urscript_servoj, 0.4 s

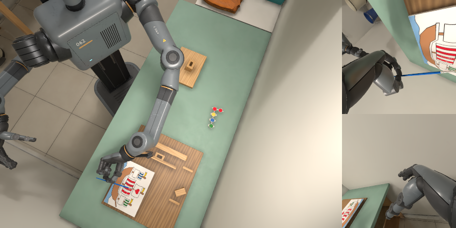R joints -48 7 65 134 -99 52 -140, 283 -505 910, 82 29 -49, 33 -94 -1, 96, tips 17 -13 122, 29 106 124, 6 107 125, -18 107 121. L joints 76 11 -80 56 -24 33 -15, 576 -318 886, 52 -85 -7, 78 43 46, 0, tips 17 -38 107, 24 -50 109, 6 -44 69, -13 -41 61. Torso joints 507. Camera 675 -83 1654, -19 17 -97, 63 78 1
servoj([-0.8313, 0.1153, 1.1284, 2.3424, -1.7248, 0.9089, -2.4427]) # right
rq_move(0) # right
set_thumb([0.017, -0.013, 0.122]) # right
set_index([0.029, 0.106, 0.124]) # right
set_middle([0.006, 0.107, 0.125]) # right
set_ring([-0.018, 0.107, 0.121]) # right
servoj([1.3304, 0.1901, -1.3937, 0.9770, -0.4265, 0.5692, -0.2534]) # left
rq_move(255) # left
set_thumb([0.017, -0.038, 0.107]) # left
set_index([0.024, -0.050, 0.109]) # left
set_middle([0.006, -0.044, 0.069]) # left
set_ring([-0.013, -0.041, 0.061]) # left
set_torso([0.507])

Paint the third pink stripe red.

servoj([-0.8309, 0.1158, 1.1284, 2.3405, -1.7239, 0.9090, -2.4439]) # right
servoj([1.3652, 0.4793, -1.4153, 1.2199, -0.4333, 0.6707, -0.0521]) # left
rq_move(254) # left
set_thumb([0.018, -0.041, 0.106]) # left
set_index([0.024, -0.046, 0.106]) # left
set_ring([-0.013, -0.041, 0.062]) # left
